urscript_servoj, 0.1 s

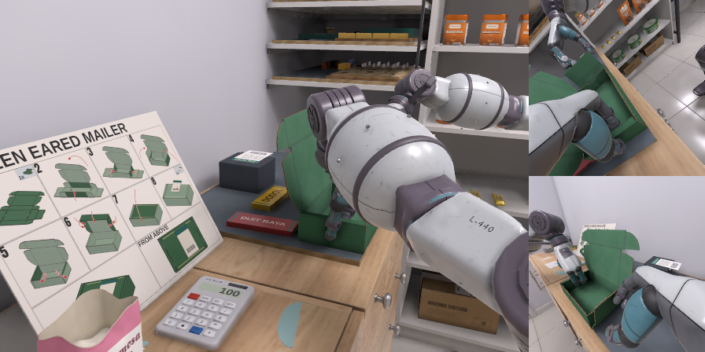R joints 35 49 -22 112 82 -60 11, 598 -175 115, -24 53 -81, 89 46 4, 45, tips 21 25 153, 30 91 155, 6 91 155. L joints 55 37 -45 107 64 -82 -44, 621 110 50, 14 21 -97, -1 98 21, 7, tips 22 -42 154, 30 -69 154, 6 -70 153. Torso joints 512. Base. Camera 404 890 422, 41 -86 -31, -90 -43 1
servoj([0.6144, 0.8490, -0.3839, 1.9464, 1.4252, -1.0533, 0.1889]) # right
rq_move(158) # right
set_thumb([0.021, 0.025, 0.153]) # right
set_index([0.030, 0.091, 0.155]) # right
set_middle([0.006, 0.091, 0.155]) # right
servoj([0.9557, 0.6472, -0.7850, 1.8726, 1.1095, -1.4256, -0.7647]) # left
rq_move(241) # left
set_thumb([0.022, -0.042, 0.154]) # left
set_index([0.030, -0.069, 0.154]) # left
set_middle([0.006, -0.070, 0.153]) # left
set_torso([0.512])
set_base([0.000, 0.000, 0.0000])

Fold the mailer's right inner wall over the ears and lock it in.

servoj([0.6766, 0.8225, -0.4296, 1.9486, 1.4107, -1.0870, 0.0762]) # right
set_middle([0.006, 0.091, 0.154]) # right
servoj([0.9542, 0.6462, -0.7866, 1.8664, 1.1093, -1.4231, -0.7688]) # left
rq_move(255) # left
set_thumb([0.025, -0.074, 0.141]) # left
set_index([0.029, -0.052, 0.146]) # left
set_middle([0.007, -0.063, 0.150]) # left
set_base([0.000, 0.000, 0.0002])
